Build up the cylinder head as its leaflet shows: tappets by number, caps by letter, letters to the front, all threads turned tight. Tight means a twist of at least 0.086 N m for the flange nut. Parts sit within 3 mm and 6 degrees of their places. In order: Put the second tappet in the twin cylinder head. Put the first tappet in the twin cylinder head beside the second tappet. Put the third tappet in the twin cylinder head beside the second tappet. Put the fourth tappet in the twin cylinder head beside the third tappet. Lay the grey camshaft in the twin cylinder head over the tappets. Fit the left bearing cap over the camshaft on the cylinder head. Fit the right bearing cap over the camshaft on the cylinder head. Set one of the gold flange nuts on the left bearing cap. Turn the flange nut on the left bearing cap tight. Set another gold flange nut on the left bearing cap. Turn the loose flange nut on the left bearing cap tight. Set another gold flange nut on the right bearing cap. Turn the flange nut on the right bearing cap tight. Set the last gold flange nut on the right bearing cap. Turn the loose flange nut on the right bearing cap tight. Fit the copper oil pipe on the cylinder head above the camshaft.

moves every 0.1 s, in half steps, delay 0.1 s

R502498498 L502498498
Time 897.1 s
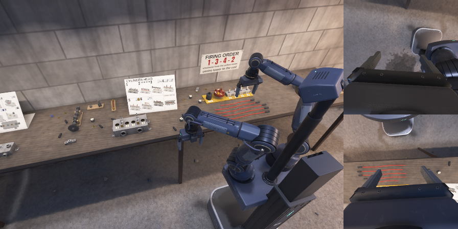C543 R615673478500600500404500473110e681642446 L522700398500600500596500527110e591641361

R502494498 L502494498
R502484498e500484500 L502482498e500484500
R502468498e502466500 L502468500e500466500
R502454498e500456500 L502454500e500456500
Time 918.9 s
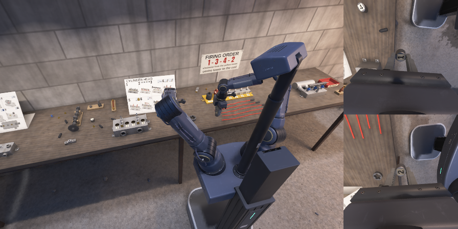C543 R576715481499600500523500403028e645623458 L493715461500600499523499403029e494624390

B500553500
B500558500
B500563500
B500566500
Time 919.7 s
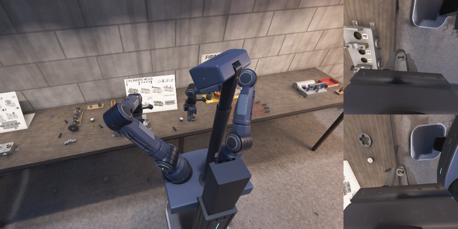C543 R524715468499600500523500403028e595623446 L441715448501600500523499403029e444624378

B499568500
B500564500
B500559500
B500551500
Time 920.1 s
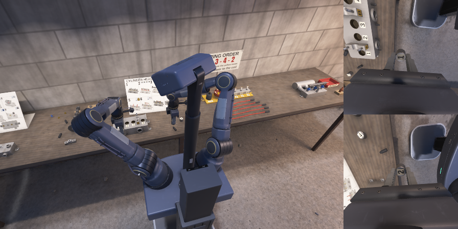C543 R496715461499600500523500403028e567623439 L413715442501600500523499403029e415624371

B500544500
B500537500
B500529500
B500519500
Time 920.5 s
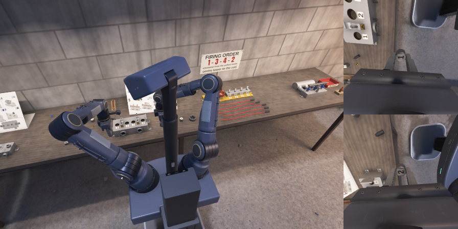C543 R478715457499600500523500403028e548623434 L396715437501600500523499403029e396624367

B500510500
B502505500
B509508500
B519516500
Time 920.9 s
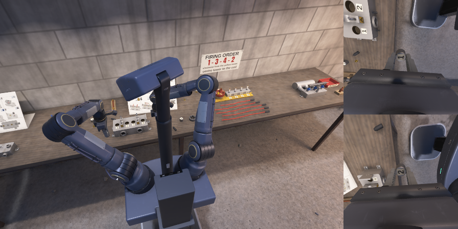C543 R474715457499600500523501403028e541623434 L392715437500600500523500403029e390624367

B528526500
B536534500
B542539499
B546542499
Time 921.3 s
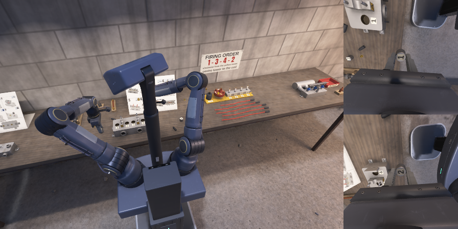C543 R460715467499600500523500403028e530623441 L377715447500600500523499403029e378624374

B547543500
B546542500
B543540500
B539536499
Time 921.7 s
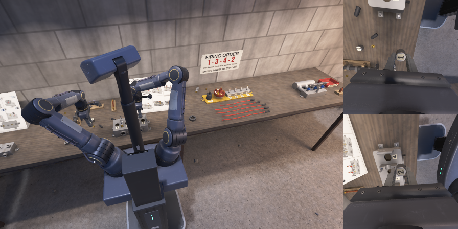C543 R437715482499600500523500403028e508623457 L355715462501600499523499403029e356624389

B532529500
B524522500
B514514500
hold
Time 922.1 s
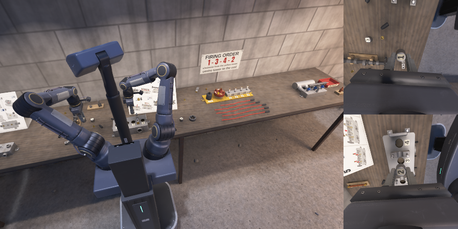C543 R423715492499600500523500403028e492623467 L340715472501600499523499403029e341624400

hold
hold
hold
hold
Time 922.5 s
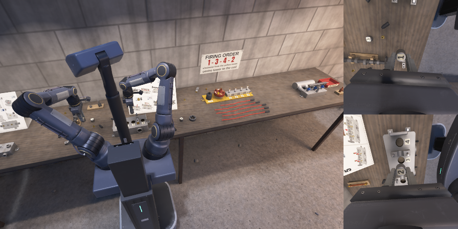C543 R423715492499600500523501403028e490623468 L341715472500600500523500403029e339624401

hold
hold
R489502493
R473504489
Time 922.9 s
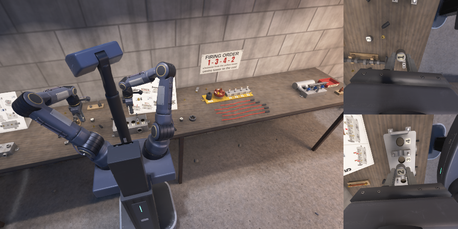C543 R423715492499600500523500403028e490623468 L340715472501600499523499403029e339624401

R455508485
R448514482
R456524483
R471532487
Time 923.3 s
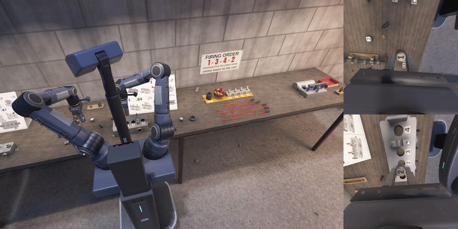C543 R413718489500600500523500403028e483625471 L340715472501600499523499403029e339624401

R487542492
R498548498
R504552498
R504550498
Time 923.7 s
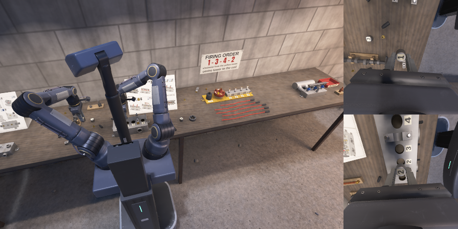C543 R410728488499600500523500403028e477628475 L340715472501600499523499403029e339624401

R502542498
R502534498
R502516498
hold
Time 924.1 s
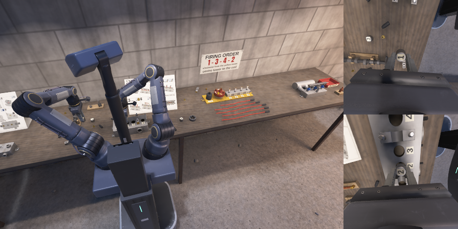C543 R410736488499600500523500403028e473631478 L340715472501600499523499403029e339624401

R502498498
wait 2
R502502500
R500506500
R500508500
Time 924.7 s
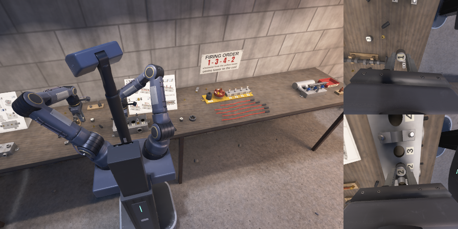C543 R410737488499600500523500403028e473631478 L340715472501600499523499403029e339624401

R500510498
R502510496
R502510496
R502510498
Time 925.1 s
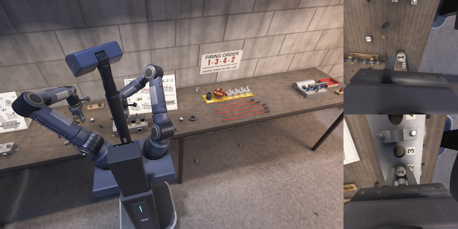C543 R410739488499600500523500403028e472632479 L340715472501600499523499403029e339624401

R502510500
R502510500
R502508498
R502508498
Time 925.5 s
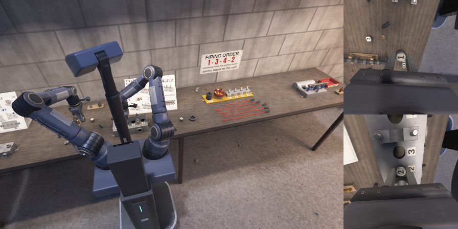C543 R410742488499600500523500403028e471633480 L340715472501600499523499403029e339624401

R502508498
hold
R502498498
hold
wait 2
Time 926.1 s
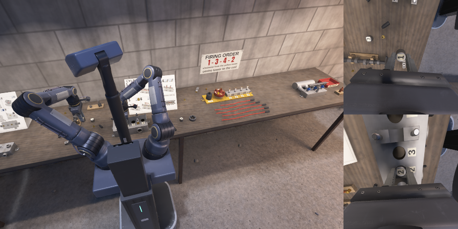C543 R410743488499600500523500403028e470634480 L340715472501600499523499403029e339624401

hold
hold
R502498498500500500511
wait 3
R502496498
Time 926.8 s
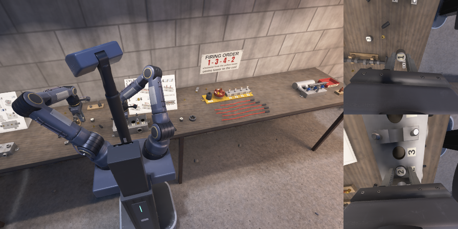C543 R410743488499600500523500403039e470634480 L340715472501600499523499403029e339624401

R502484498
R502466498
R502438500
R504416500 L506498499
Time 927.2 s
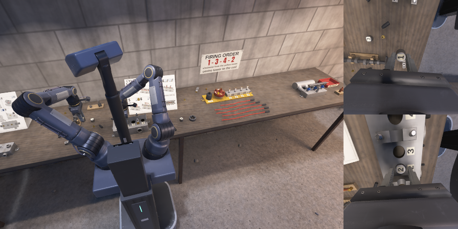C543 R410738488499600500523500403039e471632479 L340715472501600499523499403029e339624401

R510414499 L518498502
R520430500500504500510 L536496506
R539454509500512500500 L565496514
R563478513500518500500 L592496521
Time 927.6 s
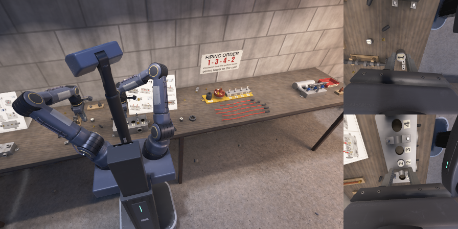C543 R412721488499600500521501402039e479626473 L345715473501600499523499403029e339624402

R588496518500524498500 L610498525
R602504520500528498500 L616498526
R612508521500532500500 L622496526
R616510524500534500500 L618496526e497522580
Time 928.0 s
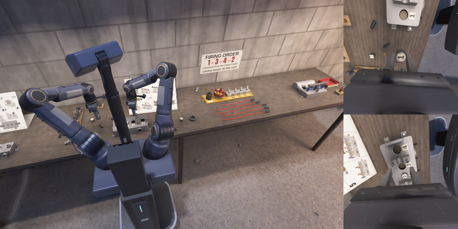C543 R431721493500600501502501400049e491622466 L368715479500600499523499403029e338626411

R616510524500534500500 L600500520502498500500e503522577
R614510523500532500500 L581508517
R616512522500532498500 L557528511
R614514521500532498500 L536546506
